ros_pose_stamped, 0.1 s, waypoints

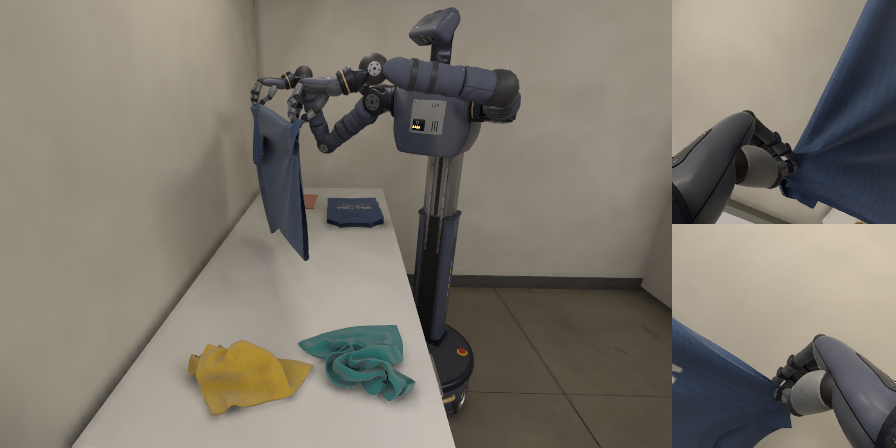R 354 -608 1372, 47 -32 -82, 69 -45 57, 0, tips 12 37 124, 22 52 126, 3 52 128, -12 47 122, -27 49 109. L 681 -110 1373, 47 -30 -83, -26 85 -46, 0, tips 17 -39 125, 22 -54 127, 2 -51 126, -13 -47 122, -28 -49 110. Base. Camera 1410 540 1487, -75 -54 -38, -59 81 0
right_pose: {position: {x: 0.3538, y: -0.6081, z: 1.3724}, orientation: {x: 0.840, y: 0.453, z: 0.140, w: 0.264}}
right_gripper: {position: 0.0000}
right_thumb: {thumb_x: 0.0121, thumb_y: 0.0371, thumb_z: 0.1245}
right_index: {index_x: 0.0215, index_y: 0.0518, index_z: 0.1258}
right_middle: {middle_x: 0.0031, middle_y: 0.0518, middle_z: 0.1276}
right_ring: {ring_x: -0.0124, ring_y: 0.0470, ring_z: 0.1220}
right_little: {little_x: -0.0273, little_y: 0.0492, little_z: 0.1094}
left_pose: {position: {x: 0.6812, y: -0.1099, z: 1.3732}, orientation: {x: -0.184, y: 0.938, z: -0.202, w: 0.212}}
left_gripper: {position: 0.0000}
left_thumb: {thumb_x: 0.0173, thumb_y: -0.0388, thumb_z: 0.1251}
left_index: {index_x: 0.0218, index_y: -0.0541, index_z: 0.1268}
left_middle: {middle_x: 0.0017, middle_y: -0.0510, middle_z: 0.1261}
left_ring: {ring_x: -0.0126, ring_y: -0.0470, ring_z: 0.1216}
left_little: {little_x: -0.0279, little_y: -0.0494, little_z: 0.1096}
base: {forward: 0.0000, left: 0.0000, turn_left: 0.000}

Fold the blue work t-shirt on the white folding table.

right_pose: {position: {x: 0.3438, y: -0.6072, z: 1.3724}, orientation: {x: 0.848, y: 0.434, z: 0.138, w: 0.269}}
right_thumb: {thumb_x: 0.0215, thumb_y: 0.0815, thumb_z: 0.0973}
right_index: {index_x: 0.0183, index_y: 0.0267, index_z: 0.1120}
right_middle: {middle_x: 0.0057, middle_y: 0.0337, middle_z: 0.1172}
right_ring: {ring_x: -0.0124, ring_y: 0.0474, ring_z: 0.1220}
right_little: {little_x: -0.0280, little_y: 0.0495, little_z: 0.1093}
left_pose: {position: {x: 0.6933, y: -0.1237, z: 1.3722}, orientation: {x: -0.163, y: 0.939, z: -0.213, w: 0.213}}
left_thumb: {thumb_x: 0.0218, thumb_y: -0.0854, thumb_z: 0.0961}
left_index: {index_x: 0.0178, index_y: -0.0235, index_z: 0.1110}
left_middle: {middle_x: 0.0053, middle_y: -0.0383, middle_z: 0.1180}
left_ring: {ring_x: -0.0125, ring_y: -0.0475, ring_z: 0.1216}
base: {forward: 0.0000, left: 0.0000, turn_left: 0.001}
